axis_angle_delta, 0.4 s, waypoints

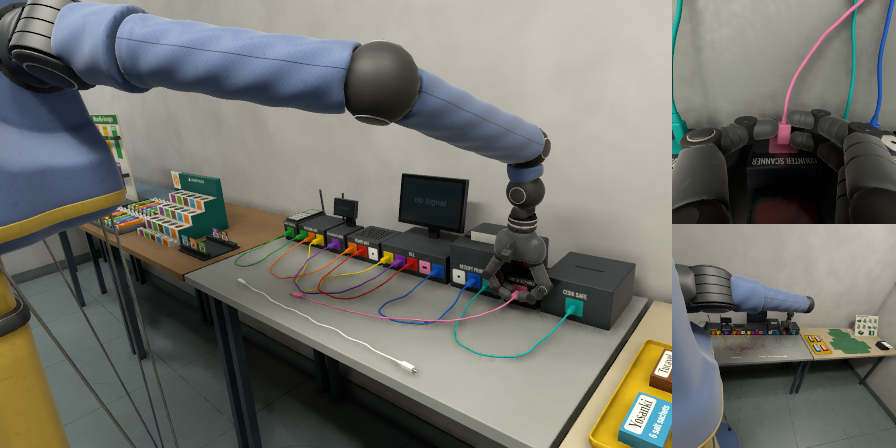R 644 -870 34, 5 7 -100, 18 98 8, 11, tips 0 -18 159, 15 13 159, -15 18 160. Base. Camera -368 -1118 570, 77 56 -31, 57 -82 -9

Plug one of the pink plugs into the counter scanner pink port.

position: 0.1 0.0 0.0; rotation: -0.46 0.39 -0.80 0.1; gripper: 2.4; thumb: 0.0 -0.5 0.0; index: 0.0 1.0 0.1; middle: 0.0 0.6 0.0
base: 0.0 0.0 0.0
